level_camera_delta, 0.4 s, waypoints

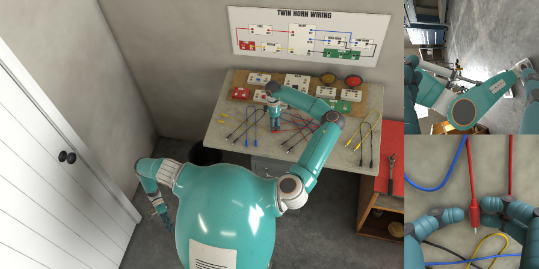R 107 1481 1040, 1 99 -12, 0 -12 -99, 17, tips 0 -17 127, 12 17 130, -12 17 130. L -478 1885 702, 40 38 -83, -21 93 32, 126, tips 0 75 145, 12 -74 147, -12 -74 147. Base. Camera 2340, -13 82 56, 99 16 0

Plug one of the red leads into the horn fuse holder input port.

R501505498499500500489t500504502i500492500m500492500 L500500500 B500500500
